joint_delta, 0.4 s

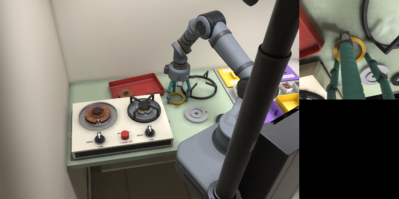R joints 63 -61 60 88 -9 37 -19, 551 -152 14, 0 0 -100, 13 -99 0, 88. Torso joints 796. Base. Camera -287 565 987, 62 -41 -67, -54 -84 1

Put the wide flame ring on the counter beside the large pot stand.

R499501501500500500500513 B500500500
